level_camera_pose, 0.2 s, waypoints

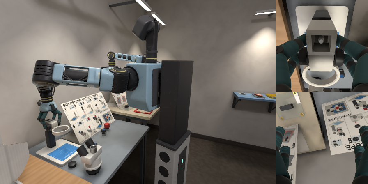R -224 182 1218, 0 100 0, -63 0 -78, 112, tips 19 -66 131, 19 66 131, -19 66 131, -19 -66 131. L -529 376 781, 2 100 -2, 42 1 91, 31, tips 18 23 130, 19 -25 131, -19 -45 131, -19 43 131. Base. Camera 559, 0 22 97, 100 -1 0
R444546555500600500437500422112t500500500i500500500m500500500r500500500 L368594445502600498542501591031t500500500i500500500m500500500r500500500 B500500500

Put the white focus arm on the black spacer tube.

L368598445503600498542500591016t500476490i500539479m500543490r500458489
